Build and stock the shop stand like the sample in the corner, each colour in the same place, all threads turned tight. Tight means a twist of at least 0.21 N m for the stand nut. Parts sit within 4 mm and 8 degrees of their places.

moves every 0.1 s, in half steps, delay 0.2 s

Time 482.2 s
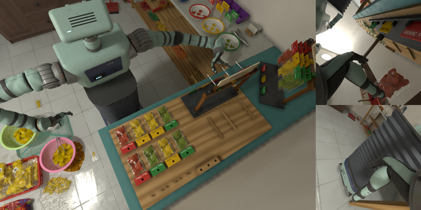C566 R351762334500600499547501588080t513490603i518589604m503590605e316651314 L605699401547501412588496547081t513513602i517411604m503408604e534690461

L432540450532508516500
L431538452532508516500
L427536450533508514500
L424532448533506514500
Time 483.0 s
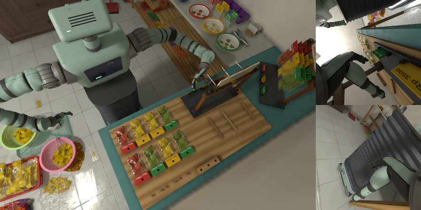C566 R351762334500600499547501588080t513490603i518589604m503590605e316651314 L574718379533552421593496537081t513513602i517410604m503408604e528689467

L416516446532502516500
L416512446532500516500
L417506444532498516500
L418502445531498518500
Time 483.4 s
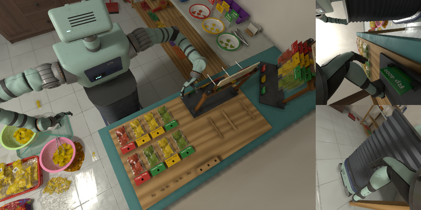C566 R351762334500600499547501588080t513490603i518589604m503590605e316651314 L556724367525573437594498535081t513513602i517410604m503408604e534686464

L420500446531498518500e549496438
L420498446531496518500e546504427
L425494446532494516500e542508416
L426492447532494516500i500499499
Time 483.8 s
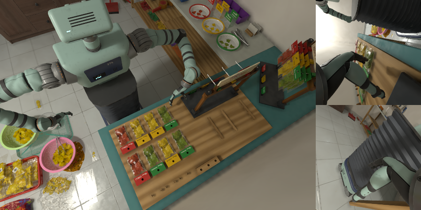C566 R351762334500600499547501588080t513490603i518589604m503590605e316651314 L535726354515590460592501538081t513513602i517410604m503408604e544684450

L430494445530494517500
L434494442530494517500
L436494443532494516500i500497499
L436492443532492513500
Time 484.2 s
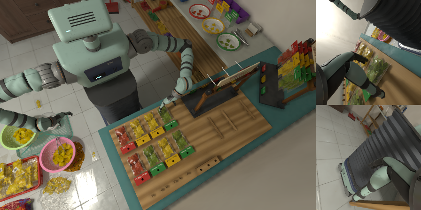C566 R351762334500600499547501588080t513490603i518589604m503590605e316651314 L519725343505598483590503543081t513513602i517412605m503408604e551689429

L437490441532492513500
L439492445529494514500
L450492458522494510500
L466492472515496506500
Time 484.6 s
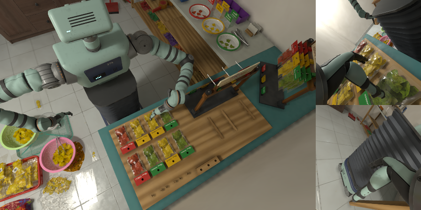C566 R351762334500600499547501588080t513490603i518589604m503590605e316651314 L507724332497600505588500548081t513513602i517409603m503408604e550693404

L482494487507498504500
hold
L501498503
L502498501500500500500
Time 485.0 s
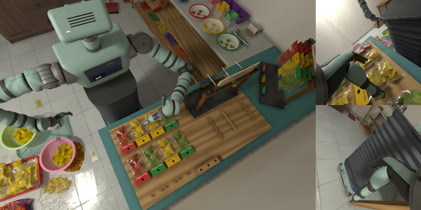C566 R351762334500600499547501588080t513490603i518589604m503590605e316651314 L500724326492598515587499550081t513513602i517408603m503408604e549693397

hold
L501500503
L501514503
L503530502
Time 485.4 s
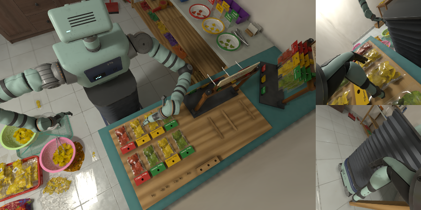C566 R351762334500600499547501588080t513490603i518589604m503590605e316651314 L500724326492598516587499550081t513513602i517408603m503408604e549693397

L503538502
L502538501t500498501i500504501m500502501
L501530503m501500500
L501522503t500495501i500505501m500501500
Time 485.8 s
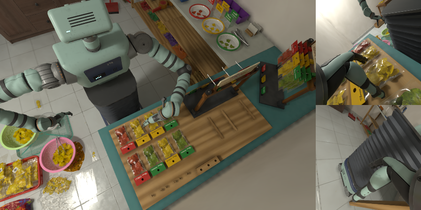C566 R351762334500600499547501588080t513490603i518589604m503590605e316651314 L501732326492598515587499550081t513513602i517409604m503408604e547696398

L501510503t500497502i500502501m500504501
Lt500498501i500506501
Li500507501
Lt500497501m500505500
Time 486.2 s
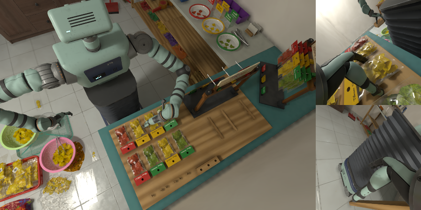C566 R351762334500600499547501588080t513490603i518589604m503590605e316651314 L501735326492598516587499550081t513509603i517414605m504411605e546698398

Lt500496501i500498500m500506500
hold
Lm500506500
Lm500506500
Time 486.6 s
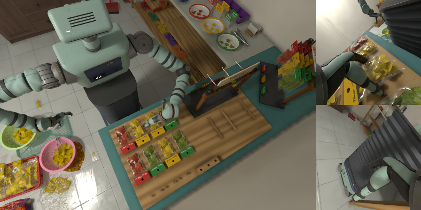C566 R351762334500600499547501588080t513490603i518589604m503590605e316651314 L501735326492598515587499550080t513509604i517416605m504417605e546698398

Lt500496501i500502500m500501500
L499498502499500502500t500491502i500505501
Lt500489502m500501500
L501494503i500505501m500503500
L501478503
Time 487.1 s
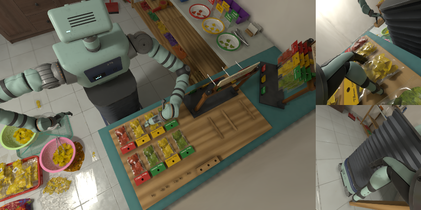C566 R351762334500600499547501588080t513490603i518589604m503590605e316651314 L501735326491598515587500550077t513507604i517415605m504418605e546698398

L503458504498500499500t500492501
L511442513494502499500
L522436526487502499500
L540450543478502499500e519484568
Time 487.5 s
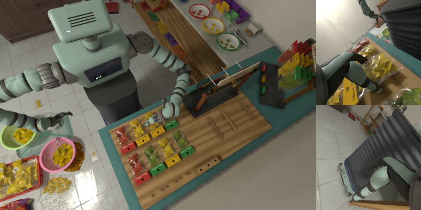C566 R351762334500600499547501588080t513490603i518589604m503590605e316651314 L501729327492599514587500550076t513505604i518415605m504419605e549694399

L556466559470504497500e514488597
L561476566466506495500
L561480566467506493500
L558482565467504493500
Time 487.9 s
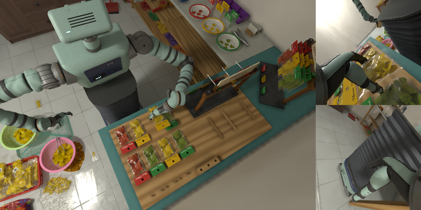C566 R351762334500600499547501588080t513490603i518589604m503590605e316651314 L513719338495600492588509546076t513505604i518415605m504419605e552691419

L556484564466504490500
L559486563466504488500
L557488562468502487500e458492596
L553490564469502485500
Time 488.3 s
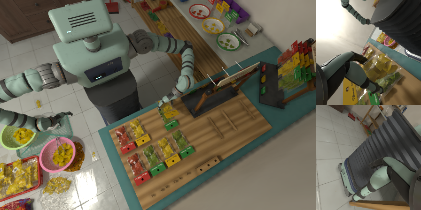C566 R351762334500600499547501588080t513490603i518589604m503590605e316651314 L526715351501594466591514540076t513505604i518415605m504419605e547685444

L552488563468500484500
L551488565468498484500
L551488565470498483500
L553488562471496482500
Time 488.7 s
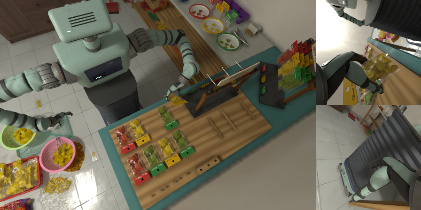C566 R351762334500600499547501588080t513490603i518589604m503590605e316651314 L537712364511582444592513537076t513505604i518415605m504419605e534686463

L556488559472494480500
L564488557472492480500
L575488551470492481500
L583488544470490481500
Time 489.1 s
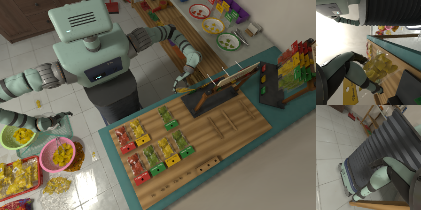C566 R351762334500600499547501588080t513490603i518589604m503590605e316651314 L548710375522568430592508537076t513505604i518415605m504419605e522689473

L589488538471490482500
L592490533471490482500
L596490529471488482500e508532473
L595490526472486480500
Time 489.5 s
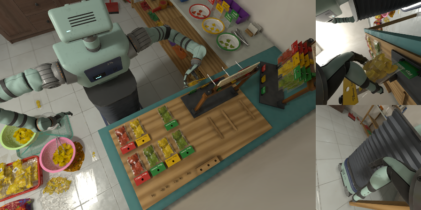C566 R351762334500600499547501588080t513490603i518589604m503590605e316651314 L567706384535547419591504542076t513505604i518415605m504419605e519693472

L592492524474488481500
L574494519478490486500
L550494512484492491500
L524496507491494495500
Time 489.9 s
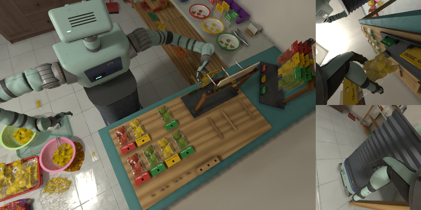C566 R351762334500600499547501588080t513490603i518589604m503590605e316651314 L588704389547524415588500548076t513505604i518415605m504419605e524698465

L505498503
hold
hold
L500472500503498502500
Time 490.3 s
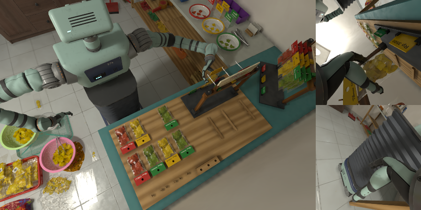C566 R351762334500600499547501588080t513490603i518589604m503590605e316651314 L593703390550517415586500551076t513505604i518415605m504419605e525699464

L501448498506496506500
L500442496504496505500
L500448496
L503464495
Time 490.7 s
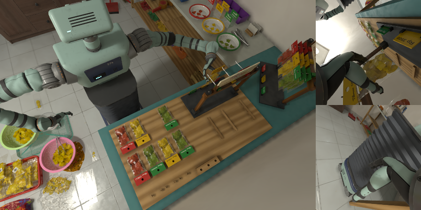C566 R351762334500600499547501588080t513490603i518589604m503590605e316651314 L593695389551522417585501553076t513505604i518415605m504419605e526695465

L506482490
L509492484
L511498481
L517498470
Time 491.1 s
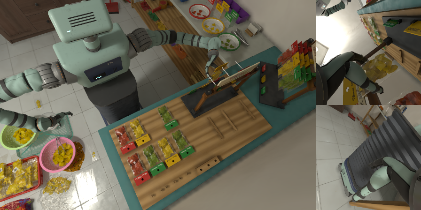C566 R351762334500600499547501588080t513490603i518589604m503590605e316651314 L594690387551522417585501553076t513505604i518415605m504419605e529693464

L523498458e528504466
L526498453e531504460
L524498454
L514500467
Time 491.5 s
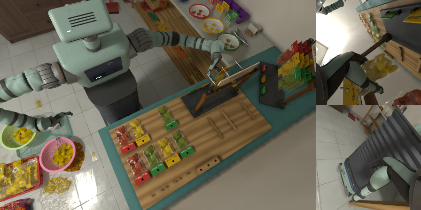C566 R351762334500600499547501588080t513490603i518589604m503590605e316651314 L599691379551521417585501553076t513505604i518415605m504419605e535694457

L508502482
L501500494
hold
hold
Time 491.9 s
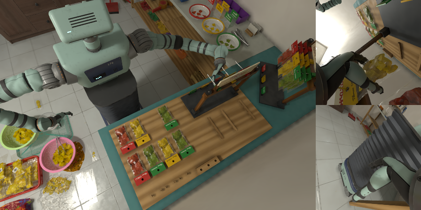C566 R351762334500600499547501588080t513490603i518589604m503590605e316651314 L602692373551521417585501553076t513505604i518415605m504419605e538694453

hold
L499500502
L499502502t500495501i500504501
Lt500498500i500501500m500501500
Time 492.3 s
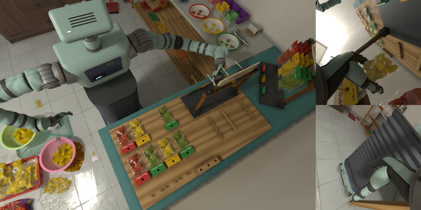C566 R351762334500600499547501588080t513490603i518589604m503590605e316651314 L602692373551521417585501553076t513505604i518415605m504419605e538694453

Lt500501500i500499500m500499500
Li500498500m500498500
L497498501t501501500i500498500m500497500
Lt501502500i500498500m500497500
L495496502t501505499i500496499m500493500
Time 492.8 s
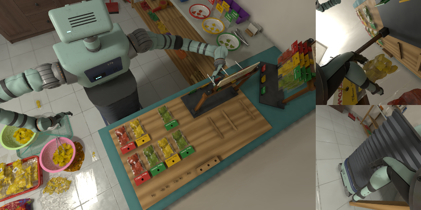C566 R351762334500600499547501588080t513490603i518589604m503590605e316651314 L602692373551522417585501553080t512507604i518413605m503418605e538694453

L491496509t500506498i500495497m500492499
L486496522t500503499i500497499
L478496538
L472496551m500499500
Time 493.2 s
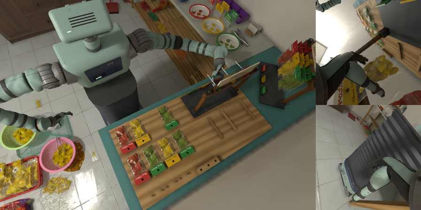C566 R351762334500600499547501588080t513490603i518589604m503590605e316651314 L600692375552522417585501553081t513513602i518408603m503409604e536694455

L465498558
L463498562
L468498553
L476496539
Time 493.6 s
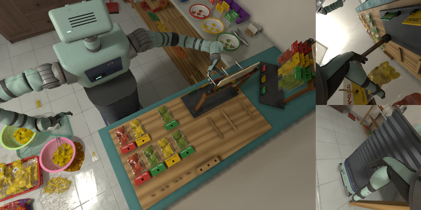C566 R351762334500600499547501588080t513490603i518589604m503590605e316651314 L594692387552522417585501553081t513513602i518408603m503408604e527694465

L487496523
hold
hold
hold
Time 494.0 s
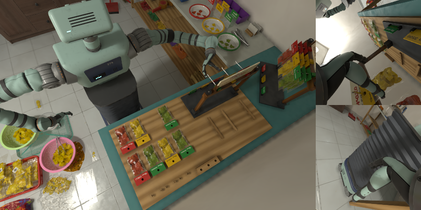C566 R351762334500600499547501588080t513490603i518589604m503590605e316651314 L590692392552521417585501553081t513513602i518408603m503408604e524694468

hold
L482508495505502503500
L464520487514502508500e486502508
L450532470521502512500
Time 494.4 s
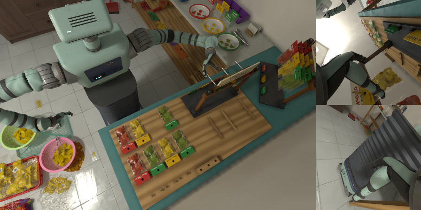C566 R351762334500600499547501588080t513490603i518589604m503590605e316651314 L588694391550525417585501552081t513513602i518408603m503408604e523694469

L441542451527504513500
L434546442531506515500
L432544441531504518500
L430542440531504518500
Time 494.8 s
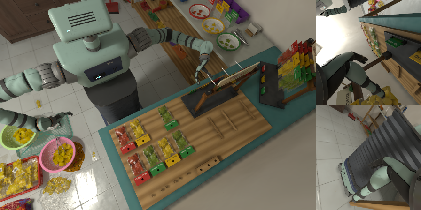C566 R351762334500600499547501588080t513490603i518589604m503590605e316651314 L576703382546544422586499550081t513513602i518408603m503408604e522693470

L429540442531504518500e530482487
L427536446531504518500e537482479
L427532446531502518500e543480472
L428528448531502518500
